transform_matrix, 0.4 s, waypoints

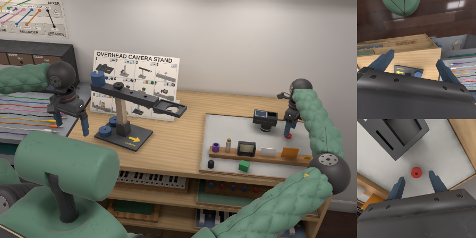R 1001 -368 55, 0 0 -100, 98 -21 0, 63. L 393 301 237, 0 0 -100, 0 100 0, 110. Base. Camera -276 -446 966, 72 36 -59, 45 -89 2
right matrix: 0.209 0.978 -0.002 1.001 0.978 -0.209 0.002 -0.368 0.002 -0.003 -1.000 0.055; gripper: 0.063
left matrix: -1.000 0.000 -0.002 0.393 0.000 1.000 -0.001 0.301 0.002 -0.001 -1.000 0.237; gripper: 0.110
base: 0.000 0.000 0.000

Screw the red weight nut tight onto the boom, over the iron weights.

right matrix: 0.211 0.977 -0.004 1.000 0.977 -0.211 0.000 -0.368 -0.001 -0.004 -1.000 0.023; gripper: 0.048
left matrix: -1.000 0.000 -0.002 0.393 0.000 1.000 0.000 0.300 0.002 0.000 -1.000 0.237
